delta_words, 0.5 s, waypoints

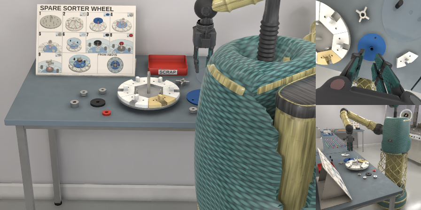R 185 815 1831, 0 100 1, 100 0 4, 30. Base. Camera 958, 1 47 88, 100 -2 0

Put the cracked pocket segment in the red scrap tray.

R left 119 up 22 near 79 tipnear 1 ccw 19 open 1 B500500500
